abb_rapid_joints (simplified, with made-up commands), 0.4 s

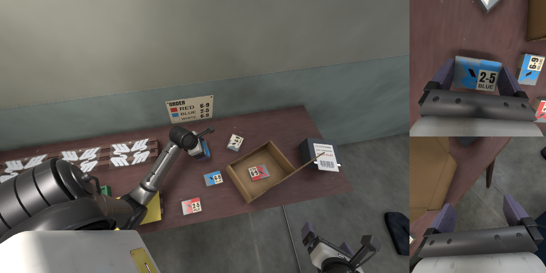R joints 59 58 -90 130 21 -60 -111, 456 -195 195, 64 22 -74, 33 -94 0, 94. L joints -6 2 17 115 22 -88 141, 406 311 54, 42 -20 -88, -43 -90 0, 84. Torso joints 520. Base. Camera 202 50 778, 31 37 -88, 77 -64 0
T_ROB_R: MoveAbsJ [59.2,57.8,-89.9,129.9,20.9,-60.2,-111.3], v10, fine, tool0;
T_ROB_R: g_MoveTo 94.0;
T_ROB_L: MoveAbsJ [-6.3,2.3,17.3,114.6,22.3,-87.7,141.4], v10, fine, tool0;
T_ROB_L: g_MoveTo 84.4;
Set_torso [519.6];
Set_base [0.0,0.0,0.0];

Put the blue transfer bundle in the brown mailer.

T_ROB_L: MoveAbsJ [1.3,-3.0,8.9,118.4,12.3,-95.9,149.1], v300, fine, tool0;
T_ROB_L: g_MoveTo 75.0;
Set_base [0.0,0.1,0.0];
